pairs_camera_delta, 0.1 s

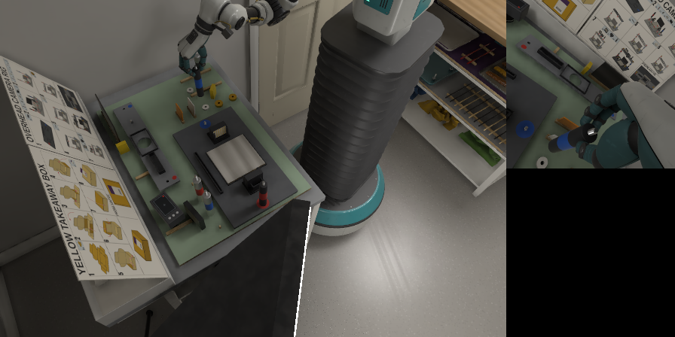R -191 -330 1275, 1 52 85, -84 47 -27, 17, tips 15 30 124, 24 62 125, 6 61 125, -10 43 56, -22 42 51. Base. Camera 1948, -1 -53 -85

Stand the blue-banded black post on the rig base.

position x=+7 y=+34 z=-3 rotation rx=-0.1 ry=-0.2 rz=-0.5 grip=-15 thumb thumb_x=+3 thumb_y=+24 thumb_z=-8 index index_x=-2 index_y=-12 index_z=-4 middle middle_x=+0 middle_y=-11 middle_z=-5 ring ring_x=+0 ring_y=-1 ring_z=+0 little little_x=+0 little_y=+0 little_z=+0 | base forward=+0 left=+0 turn_left=+0.0
